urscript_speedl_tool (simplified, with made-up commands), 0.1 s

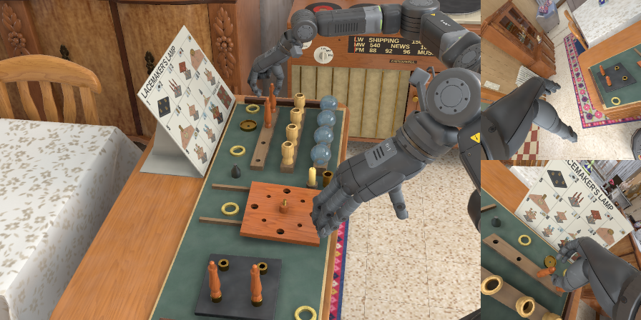R 29 840 1403, 0 100 0, -100 0 9, 33, tips 15 23 124, 24 71 125, 6 71 126, -10 40 66, -21 39 60. L 141 561 581, 0 100 0, 100 0 4, 96, tips 15 12 123, 21 -106 124, 4 -106 125, -13 -107 122, -28 -104 102. Base. Camera 994, -4 61 79, 100 6 0

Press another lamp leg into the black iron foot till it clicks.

right: speedl(in_tool([-0.001, -0.001, 0.097, 0.00, 0.00, 0.00]), a=5)
right: rq_move(167)
right: set_thumb([0.000, 0.000, 0.000])
right: set_index([0.000, 0.000, 0.000])
right: set_middle([0.000, 0.000, 0.000])
right: set_ring([0.000, 0.000, 0.000])
right: set_little([0.000, 0.000, 0.000])
left: speedl(in_tool([0.000, 0.000, 0.000, 0.00, 0.00, 0.00]), a=5)
left: rq_move(0)
left: set_thumb([0.000, 0.000, 0.000])
left: set_index([0.000, 0.000, 0.000])
left: set_middle([0.000, 0.000, 0.000])
left: set_ring([0.000, 0.000, 0.000])
left: set_little([0.000, 0.000, 0.000])
set_base([0.000, 0.000, 0.00])
